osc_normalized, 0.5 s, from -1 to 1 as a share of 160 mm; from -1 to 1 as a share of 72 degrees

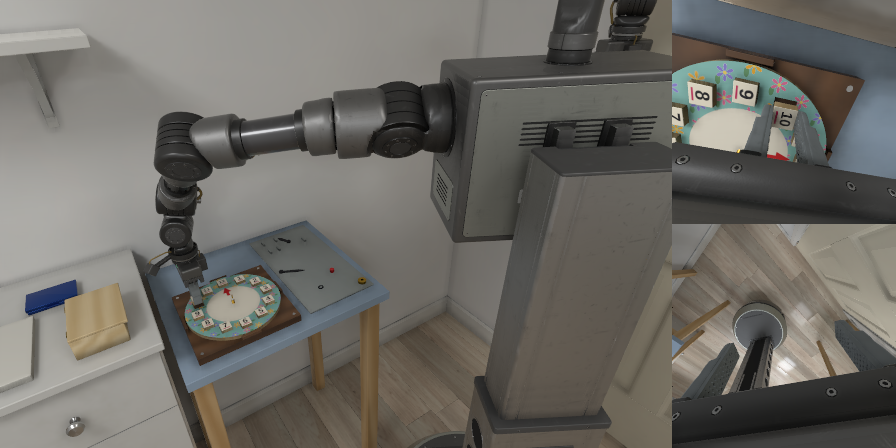R 453 -358 487, 0 0 -100, 0 -100 0, 110. L 234 748 60, 0 0 -100, 87 49 0, 25. Camera -621 376 755, 86 -1 -50, -3 -100 -4

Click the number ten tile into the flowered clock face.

[0.000, 0.000, 0.000, 0.000, 0.000, 0.000, -1.00, 0.003, 0.002, -0.067, 0.000, 0.000, 0.000, 1.00]
